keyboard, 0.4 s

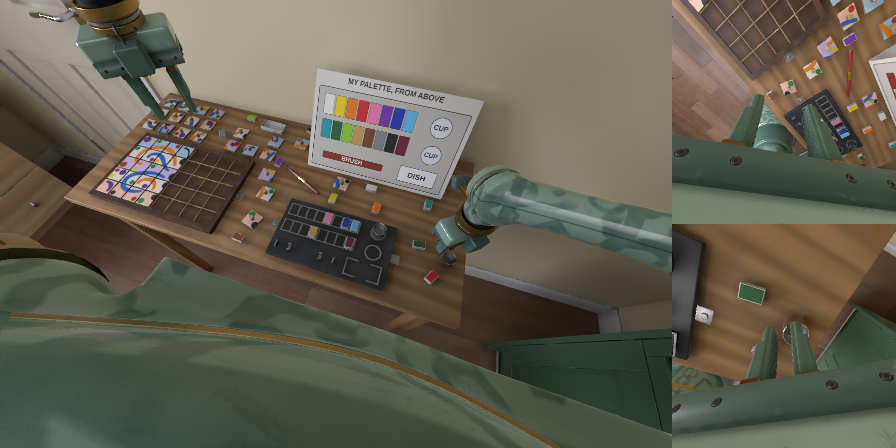R 252 522 218, 1 100 1, 94 -1 33, 16. L -284 286 384, 0 100 -1, 93 0 37, 44. Base. Camera 583, 0 88 47, 100 0 0

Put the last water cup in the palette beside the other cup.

R> d26 f2 s10 e6
